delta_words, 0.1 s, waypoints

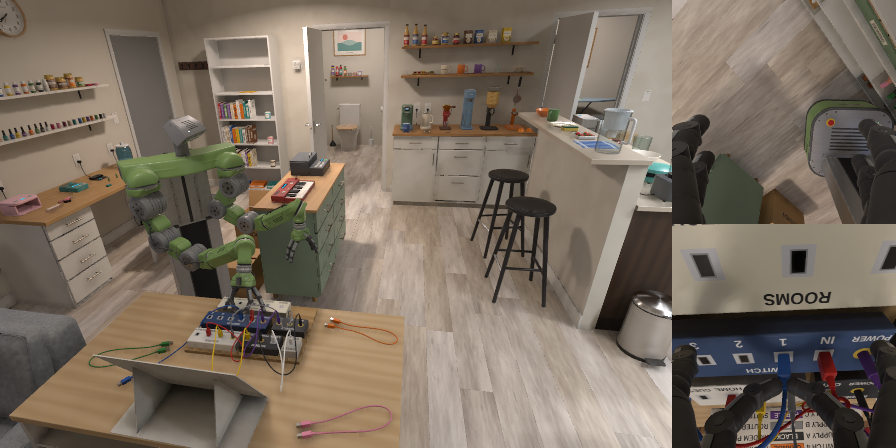R -402 918 1177, -6 89 -45, 98 -2 -18, 126, tips 18 -84 143, 18 82 143, -18 9 145, -18 -9 144. L -203 922 1615, 0 100 0, -80 0 -60, 126, tips 18 74 147, 18 -74 147, -18 -74 147, -18 74 147. Base. Camera 1775, -2 43 90, 100 4 0

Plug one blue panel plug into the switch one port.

R down 18 away 1 tipaway 1t500500500m500487494r500512495 L near 1 tipaway 0 B500500500
